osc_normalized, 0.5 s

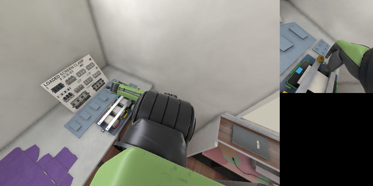R 383 -528 69, -2 -2 -100, -7 -100 2, 17, tips 15 24 125, 15 68 125, 7 44 74, -10 40 66. Base. Head -68 53. Camera 71 -69 782, 23 -56 -79, -93 -37 0

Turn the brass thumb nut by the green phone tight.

[0.103, -0.005, -0.015, 0.007, 0.059, 0.219, 0.65, 0.000, 0.000, 0.000, 0.000, 0.000, 0.000, 0.000, 0.000, 0.000, 0.000, 0.000, 0.000, 0.005, 0.000, 0.004, 0.000, 0.000]
